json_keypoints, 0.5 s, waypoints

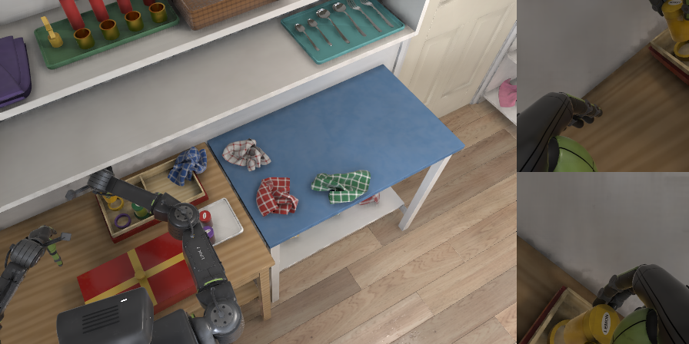R 694 -20 919, 0 1 -100, 100 9 0, 35, tips 16 20 124, 24 70 125, 6 71 125, -10 43 56, -22 42 51. L 541 180 937, 0 0 -100, -100 0 0, 96, tips 15 12 123, 21 -106 124, 4 -106 125, -13 -107 122, -28 -104 102. Base. Camera -255 -215 2206, 50 -21 -84, -44 -90 -4
{"right": {"points": [694.4, -20.8, 1038.9, 666.9, -22.6, 918.9, 721.8, -17.3, 919.0], "thumb": [15.6, 20.1, 124.3], "index": [24.1, 69.9, 125.4], "middle": [5.6, 70.6, 125.1], "ring": [-9.9, 42.8, 55.8], "little": [-21.8, 41.9, 50.5]}, "left": {"points": [541.3, 180.1, 1056.9, 483.0, 180.0, 937.0, 599.0, 180.1, 936.7], "thumb": [15.0, 12.0, 123.1], "index": [21.1, -105.6, 124.2], "middle": [4.0, -106.2, 125.3], "ring": [-12.6, -106.9, 121.5], "little": [-28.2, -104.4, 102.2]}, "base": [0.0, 0.0, 0.000]}

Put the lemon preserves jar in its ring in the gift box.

{"right": {"points": [694.0, -21.2, 1015.8, 674.3, -22.1, 895.8, 714.5, -18.3, 895.9], "thumb": [17.6, 43.5, 118.3], "index": [22.2, 58.3, 122.4], "middle": [6.2, 60.5, 122.2], "ring": [-10.1, 43.1, 55.7], "little": [-21.0, 41.1, 51.2]}, "left": {"points": [541.2, 180.2, 1057.1, 482.9, 180.0, 937.2, 598.9, 180.1, 937.0]}}
